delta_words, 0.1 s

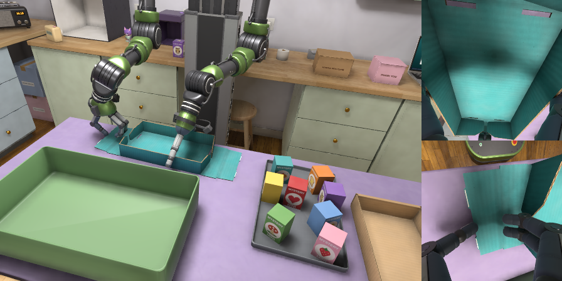R -319 562 821, 20 98 -6, 94 -21 -27, 38, tips 0 -30 131, 12 24 130, -12 25 130. L -74 556 751, -19 98 7, -27 2 -96, 126, tips 0 104 126, 12 -102 128, -12 -104 128. Base. Camera 577, 3 57 82, 100 -6 0

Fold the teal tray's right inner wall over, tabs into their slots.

R right 9 up 20 near 3 tipnear 1 tipright 5 close 14t500506498i500500500m500500500 L down 13 away 1 tipnear 1 tipleft 1t500498501i500507505m500501501 B500500500
